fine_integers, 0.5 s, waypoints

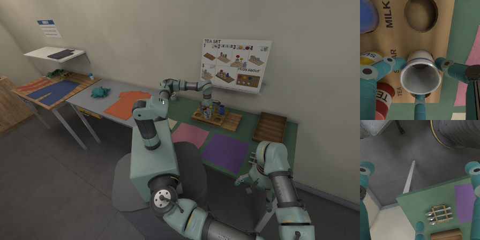R 410 -190 197, 0 0 -100, 0 100 0, 142, tips 0 -82 147, 71 41 147, -71 41 147. L 408 489 73, 0 0 -100, -19 -98 0, 51, tips 0 34 146, 29 -17 146, -29 -17 146. Base. Camera 120 -455 892, 5 75 -66, 98 -18 -13
40992,-19030,19691,4,-31394,13,14210,0,-8182,14668,7070,4081,14674,-7069,4079,14674,40841,48929,7255,31226,-3051,15,5100,0,3416,14644,2853,-1652,14619,-2888,-1674,14593,0,0,0

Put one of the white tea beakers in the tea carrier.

41002,-19033,19685,4,-31397,13,14210,0,-8180,14669,7067,4080,14675,-7068,4079,14675,40881,48907,6782,31225,-3059,34,5802,0,3821,14652,3251,-1863,14631,-3205,-1880,14609,2,-5,3
